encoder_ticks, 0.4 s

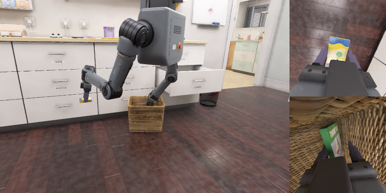R joints -3 27 -13 47 -28 1 -85, 360 -384 90, 48 26 -84, 73 40 55, 66. L joints 23 -4 -19 82 -36 -103 102, 533 83 408, 14 15 -98, 74 -68 0, 59. Torso joints 13. Base. Camera -392 983 836, 42 -85 -31, -89 -45 2
2015,2361,1897,2578,1728,2056,1078,66,2304,1998,1837,2983,1636,880,3203,59,13,0,0,2048

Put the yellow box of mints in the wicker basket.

2079,2338,1861,2483,1735,2041,1063,66,2307,1998,1838,2981,1636,881,3202,49,13,0,0,2048
